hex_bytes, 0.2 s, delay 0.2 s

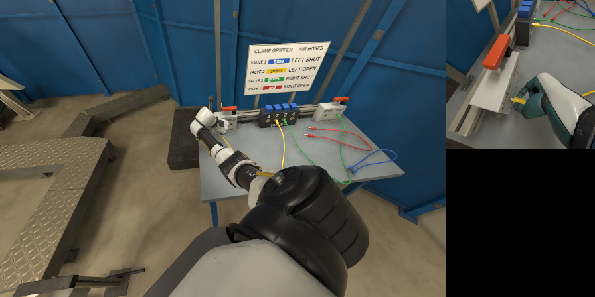R -26 621 701, -26 81 53, 96 26 7, 1, tips 16 36 124, 17 60 126, 7 45 63, -10 43 56, -22 42 51. Base. Head -48 49. Camera 688, 0 76 65, 100 0 0

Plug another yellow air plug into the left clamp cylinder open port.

8107FF814800800800FFF80180E7EC8077EE7F2800800800800800800800800800800800800800800
